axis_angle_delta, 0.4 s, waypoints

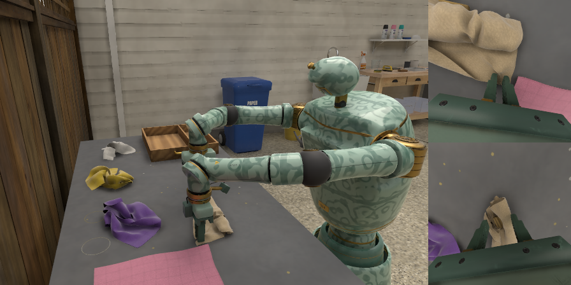R 621 -116 68, 0 1 -100, -100 0 0, 47. L 684 102 14, 1 0 -100, 1 100 0, 12. Base. Camera 886 816 563, -31 -89 -33, -94 33 0

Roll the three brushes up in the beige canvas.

right position: 0.0 0.0 0.0
left position: 0.0 -0.3 -0.3; rotation: 0.05 1.00 0.03 0.4; gripper: 0.6
base: 0.0 0.0 0.0
